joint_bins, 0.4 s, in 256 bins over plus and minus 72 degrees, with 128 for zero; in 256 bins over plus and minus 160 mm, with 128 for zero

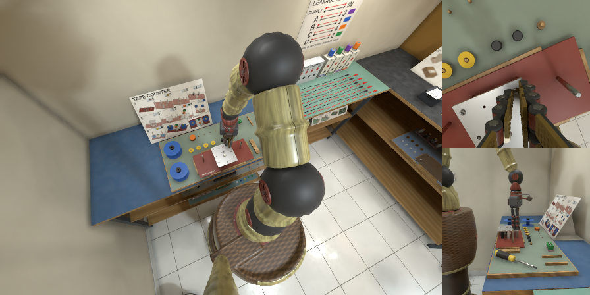R joints 14 5 41 108 0 26 -167, 449 -104 901, 0 0 -100, -46 -89 0, 8. Torso joints 254. Camera 35 159 1728, 43 -23 -87, -47 -88 0

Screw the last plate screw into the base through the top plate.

127 129 128 127 128 128 196 11 128
